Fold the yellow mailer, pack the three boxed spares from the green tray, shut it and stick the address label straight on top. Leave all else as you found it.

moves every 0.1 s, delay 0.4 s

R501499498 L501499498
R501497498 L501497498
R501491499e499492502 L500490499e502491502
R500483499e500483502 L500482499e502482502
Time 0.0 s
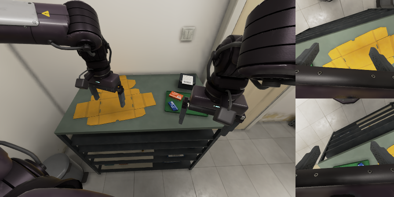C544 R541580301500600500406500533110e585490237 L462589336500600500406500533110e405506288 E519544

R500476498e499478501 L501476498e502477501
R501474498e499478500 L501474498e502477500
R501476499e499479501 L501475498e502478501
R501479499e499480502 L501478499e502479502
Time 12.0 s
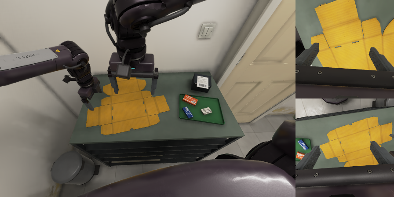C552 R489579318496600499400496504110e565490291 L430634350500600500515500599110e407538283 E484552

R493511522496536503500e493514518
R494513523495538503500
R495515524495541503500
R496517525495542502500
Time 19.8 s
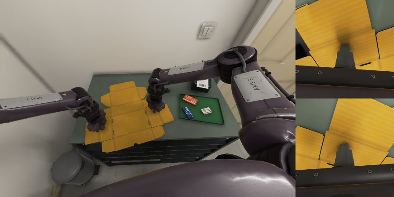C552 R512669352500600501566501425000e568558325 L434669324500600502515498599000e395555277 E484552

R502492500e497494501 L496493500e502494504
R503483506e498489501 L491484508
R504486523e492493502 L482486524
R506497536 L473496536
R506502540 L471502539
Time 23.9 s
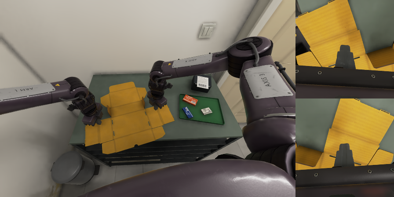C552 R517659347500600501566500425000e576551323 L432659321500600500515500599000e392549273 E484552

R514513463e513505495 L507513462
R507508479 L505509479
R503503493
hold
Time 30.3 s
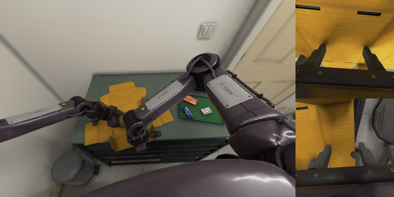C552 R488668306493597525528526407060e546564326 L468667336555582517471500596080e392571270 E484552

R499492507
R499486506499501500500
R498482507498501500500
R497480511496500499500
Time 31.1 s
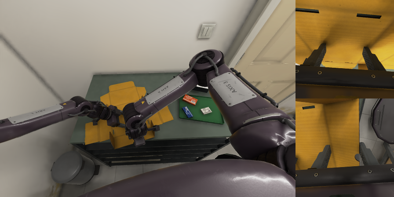C552 R487663312495598520528521406061e548560328 L467667338556581518471499596079e392572272 E484552

R493495526491501498483
R496507514495500499500
R501519500499500500464
R504526492e494511499
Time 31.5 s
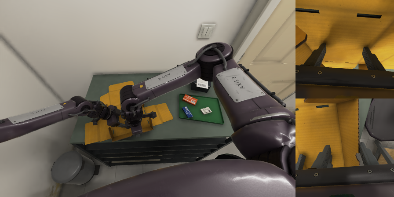C552 R484656319499600507529507404061e550556328 L467667338556581517471500596079e392572272 E484552

R505526490501500500460e495511499
R503520493501500500471 Le504503503
R502514496
R503510495
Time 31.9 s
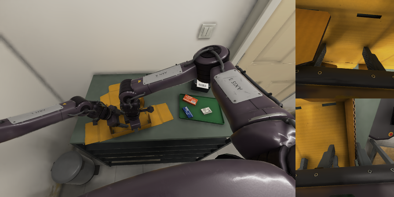C552 R484662322500600499529499404029e548559327 L467667338556581517471500596079e392572271 E484552

L501509495
L501502495
R502510496 L500495497499500503500
R502510499 L494493507498500507500
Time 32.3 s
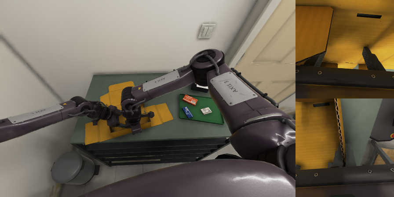C552 R484667321500600502529502404003e547561327 L467667338556581517471500596079e392572272 E484552

R501510503 L487493520497500512500
R499510508 L483496526496500515500
R497510514 L482497528495500516500
R497510516 L481498528495500516500e536484529
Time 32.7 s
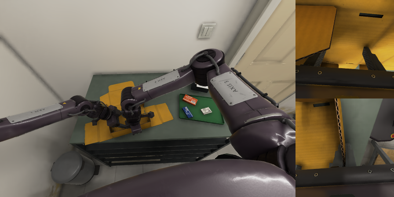C552 R484666320500600501529501404003e547561327 L466666338552584516471500596080e393570273 E484552

R498510516 L482497528495500516500
R499510513 L482497527495500517500
R500510509 L482497526495500517500
R502510506 L483497525496500516500
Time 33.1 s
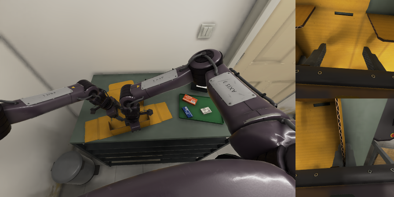C552 R482666325500600500529500404003e546561327 L458665350532594509471500596080e405563285 E484552

L484496523496500514500
L490496515498500509500
hold
hold
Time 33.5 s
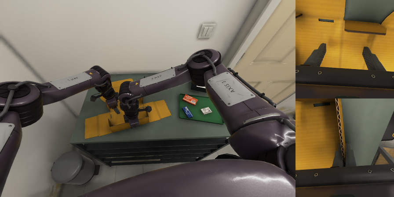C552 R481666328500600500529500404003e545561327 L451663360510599503471500596080e421561292 E484552

L499501499
hold
R503510502 L499500499
L486501495
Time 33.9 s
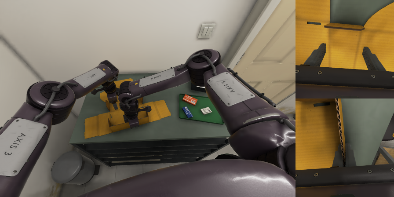C552 R481666328500600500529500404003e545561327 L447662365500600500471500596080e439564296 E484552

R503509501 L473500490e470490497
L471500489e470489496
R502508501500501500500 L477500490
R502508502500503500500 L490501487
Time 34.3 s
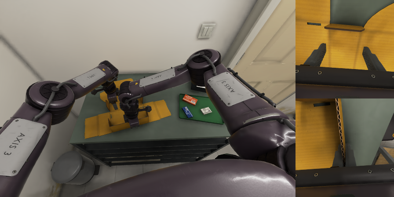C552 R480666328500600500529500404003e544561327 L445662364500600500471500596080e435563295 E484552

R502508503500504500500 L500501482
R502508503500504500500 L503496482
R502508504501505500500 L504494482
L505492483
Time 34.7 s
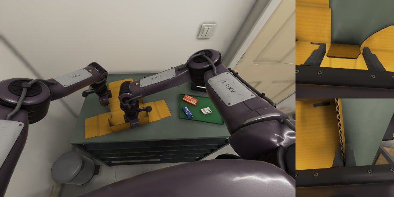C552 R481667328500600500528500404003e545561327 L436663361500600501471499596080e426560294 E484552

L505491483
L506491482
R500507502501502500500 L507489482
R501507502501501500500 L509489478
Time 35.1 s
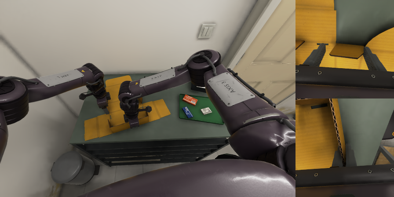C552 R481667328501600499526499403004e545561326 L436659355499600503471497596082e415555290 E484552

R501507501501500500500 L509491475
L509497472
R501507500501501500500 L510501471
R501507500501500500500 L509506472
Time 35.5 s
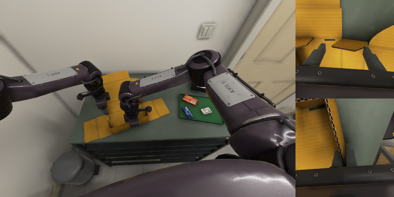C552 R481667328501600499526499404005e545561326 L438654350499600503471497596081e411551288 E484552

L507510474e495502497
L504511482
hold
L500509496
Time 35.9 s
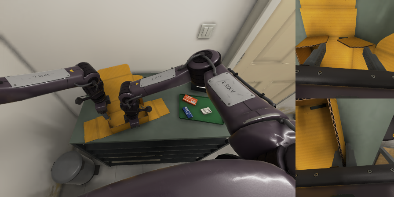C552 R481667328500600500530500404004e545561327 L442650340499600504471496596080e403548284 E484552

hold
L500509496496500499487
L501511493
L502514490
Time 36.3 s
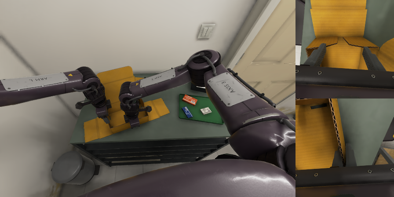C552 R481667329500600501530501405004e545561327 L443651336499600503471496596080e402547283 E484552

R501505499 L501515491
R501504500499502499514 L499515495
R502505501500498500500 L498513498
R502506501501494500500
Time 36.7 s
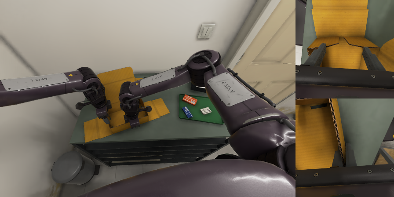C552 R481667329500600500530501405004e545561327 L443651335499600503471497596079e402548284 E484552

R503507501501496500500
R501504501 L498513498
R499485501
R500467500500500500500
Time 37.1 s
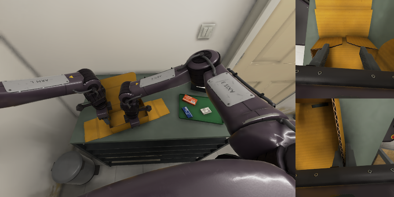C552 R481667329500600500534500406003e544561327 L444652334500600502471498596066e402548284 E484552

R501456501500499500500
R504453502500497499482
R514468506500491499500e517476501
R524487510499485500500e523485500
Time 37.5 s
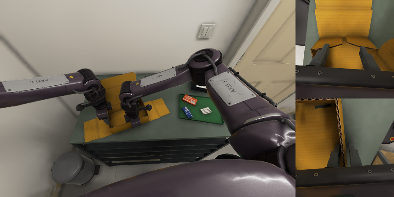C552 R481664329500600500536500407018e545560327 L444652334499600502471498596065e402548283 E484552

R530497512499482500500e527490499
R531500512500482500500e526492498
R530500512500482500500e525492497
R529499513500482500500
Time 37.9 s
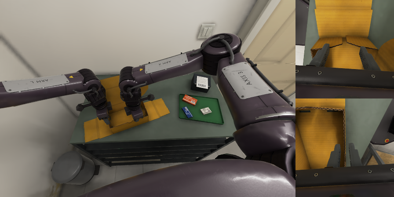C552 R486648331500600501545500411011e551550328 L444653334500600502471498596065e402548283 E484552

R529500512500481499500
R529500513500481499500
R527501514500482500500
R526502516500482500500
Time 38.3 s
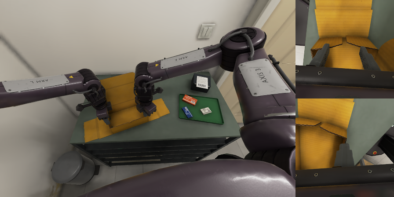C552 R501648337500600500570500429000e565545326 L444653334499600502471498596065e402548283 E484552

R523505518500482500500
R520507521500482500500
R518509523500481500500
R516510524500481499500
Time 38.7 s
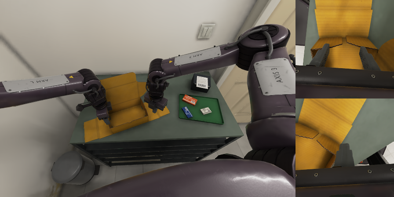C552 R513648343500600500587500452000e575543324 L443653334499600502471498596065e402548283 E484552

R514512525500482499500e500508501
R514512526500482500500
R515512526500481500500e498512502
R514512525500481500500e498512502
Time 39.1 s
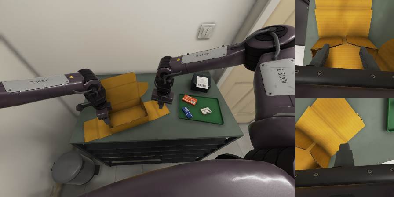C552 R522652352500600500598500478000e577543323 L443653334499600502471498596065e401548283 E484552

R514515521500482500500e497512502
R513517518501482500500e497513502
R512519514501482500500e497513502
R511521509500482500500e496514502
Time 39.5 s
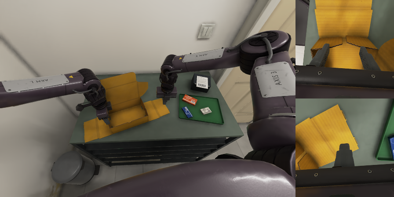C552 R528657364500600500600500506000e576548324 L443652334499600502471498596065e401548283 E484552

R506514505500488500500e497511502
Re499505501
hold
hold
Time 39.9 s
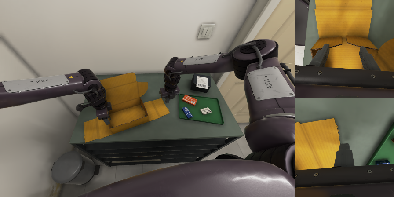C552 R534665370500600500594500533000e575553324 L443652334499600502471498596065e401548283 E484552

hold
R499500500
hold
R497501500
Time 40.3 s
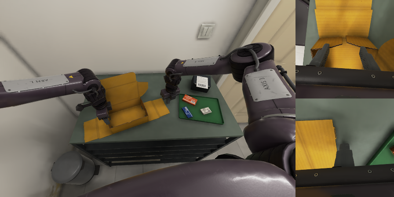C552 R535666370500600500593500536000e575555324 L443652334499600501471498596065e401548283 E484552

hold
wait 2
R499505499 L498513497
R499510498 L499513496
R498510498
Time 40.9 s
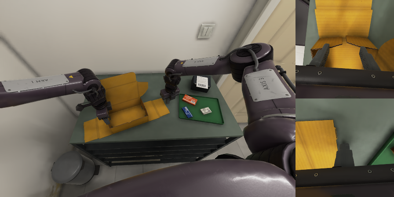C552 R534667370500600500593500536000e575555324 L443652334499600501471498596065e401548283 E484552

R497506498500501499500
R493503497 L499513496
R488502495500500501500
R488499495498499504500
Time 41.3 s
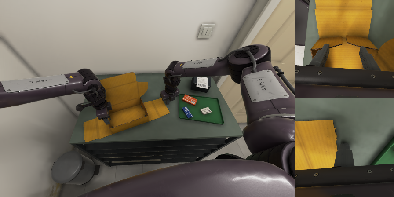C552 R534670370500600500593500536000e575556324 L443652333499600501471498596065e401548283 E484552

R492495497497500506500
R492489497495500512500
R490483496494499517500
R486479495493499519500
